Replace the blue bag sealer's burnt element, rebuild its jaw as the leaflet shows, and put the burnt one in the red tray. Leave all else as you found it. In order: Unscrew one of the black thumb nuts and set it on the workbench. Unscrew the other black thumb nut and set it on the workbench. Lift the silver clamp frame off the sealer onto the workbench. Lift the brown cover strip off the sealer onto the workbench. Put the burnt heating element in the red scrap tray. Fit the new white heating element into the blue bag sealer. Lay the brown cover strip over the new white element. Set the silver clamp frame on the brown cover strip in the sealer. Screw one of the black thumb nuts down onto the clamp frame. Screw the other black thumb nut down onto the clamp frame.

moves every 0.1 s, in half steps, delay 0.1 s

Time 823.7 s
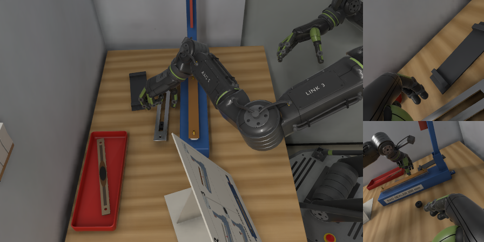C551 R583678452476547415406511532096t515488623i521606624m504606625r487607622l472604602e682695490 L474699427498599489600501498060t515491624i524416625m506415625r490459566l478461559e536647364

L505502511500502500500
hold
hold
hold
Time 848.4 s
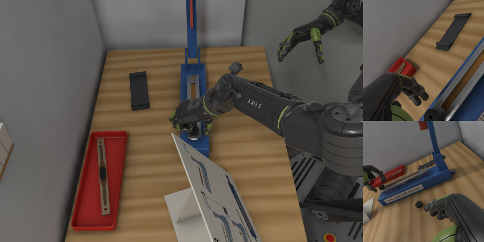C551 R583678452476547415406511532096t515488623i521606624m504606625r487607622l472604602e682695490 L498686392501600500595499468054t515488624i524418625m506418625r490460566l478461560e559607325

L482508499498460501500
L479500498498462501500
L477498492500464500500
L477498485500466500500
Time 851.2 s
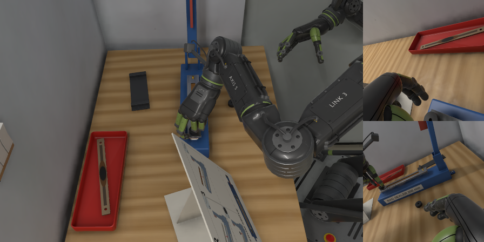C551 R583678452476547415406511532096t515488623i521606624m504606625r487607622l472604602e682695490 L499684394500600499569500573054t515488625i524418625m506418625r490460566l478461560e545638342

L501508502t500495500i500505500m500505500
L501516502
L504518502t500495500i500505500m500505500
L503512500t500496500i500505500m501505500
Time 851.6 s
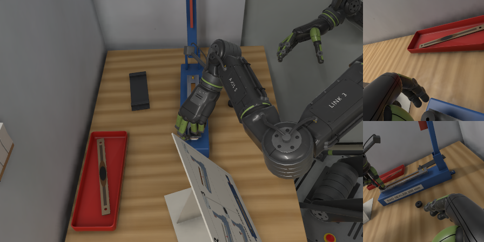C551 R583678452476547415406511532096t515488623i521606624m504606625r487607622l472604602e682695490 L499687394500600499568500573046t515484625i524423625m506423625r490460566l478461560e545639342

L503506500t500496500i500505500m501505500
L503502500t500496500i500505500m500505500
Lt499496500i500505500m500505500
Lt499496500i500505500m500505500
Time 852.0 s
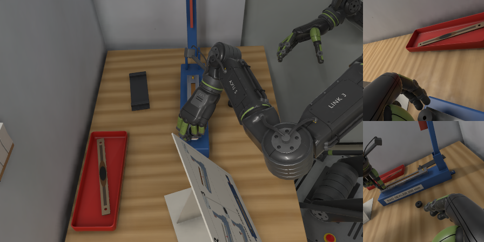C551 R583678452476547415406511532096t515488623i521606624m504606625r487607622l472604602e682695490 L499688394500600499569500573036t516480625i524428625m506428625r490460566l478461560e545639342

Lt500495500i500505500m500505500
Lt500495500i500505500m500505500
Lt500495500i500505500m500505500
Lt500495500i500505500m500506500
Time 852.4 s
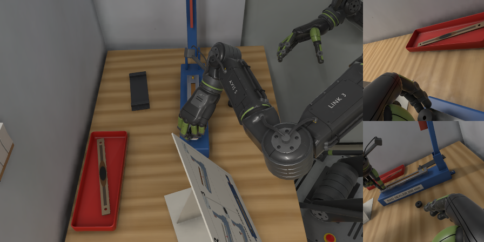C551 R583678452476547415406511532096t515488623i521606624m504606625r487607622l472604602e682695490 L499688394500600499569500573025t515474625i524434625m506434626r490460566l478461560e545639342

Lt500498500i500505500m500500499
L503498500500508500500t500500499i500505500m500500499
L503498500502546499500t500493498i500502499m500505498
L503498500502588499500t501483496i499506498m499511497r500500498l501500498
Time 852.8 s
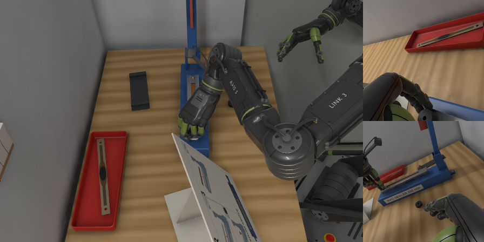C551 R583678452476547415406511532096t515488623i521606624m504606625r487607622l472604602e682695490 L499689394500600500573500568022t515474625i524439626m507434625r490460566l478461560e545639341

L504498499501606502500t502476493i498508497m499513496r500500497
L506496498501608502500t500473490i498510496m499512495l501499497
L504498499502610499500t497472489i498513495m500512495r500500497l501500497
L504498499502608499500t494473490r500500497
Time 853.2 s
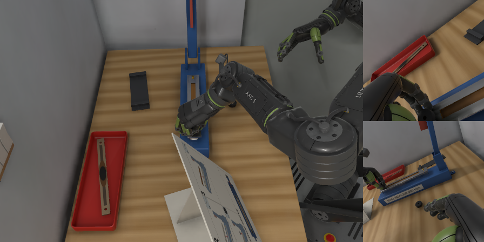C551 R583678452476547415406511532096t515488623i521606624m504606625r487607622l472604602e682695490 L499689394500600499600500499016t522469624i523438625m505438625r490460563l479461557e553619328

L502496499503572500500t492475490i498515495r500500497l500500498
L502496499501530502500t491475490r500500497l500500498
hold
Lt489475490r500499497l500499498
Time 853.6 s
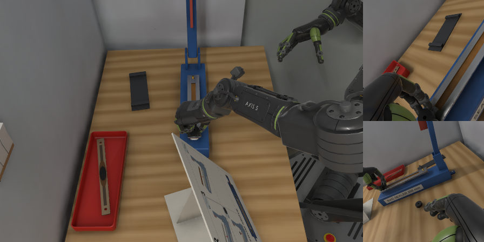C551 R583678452476547415406511532096t515488623i521606624m504606625r487607622l472604602e682695490 L499689394500600499590500457015t523468624i524439625m505438625r491460560l479461554e558606326

Lt494481493i498511496m500510496l500500498
Lt496492498i499504499m500504499r499500500l501500500
L502494499t500501500i500499500m500499500r500501502l500501501
Lt500503500i500497500m500497500
L500492500t499505500i500496500m500495500l500500501
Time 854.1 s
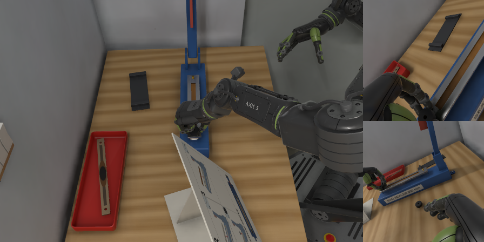C551 R583678452476547415406511532096t515488623i521606624m504606625r487607622l472604602e682695490 L499688394500600499590500457018t524470624i525437626m505437626r490460559l479461553e558606326

L500482500t495516500i500484499m501484499r500500502l500500503
L501470502t492519499i499482499m501484499
L504466502t493513500i499488500m501489500r500500502l500500503
L503468500t495504500i499497500r500500502l500500503
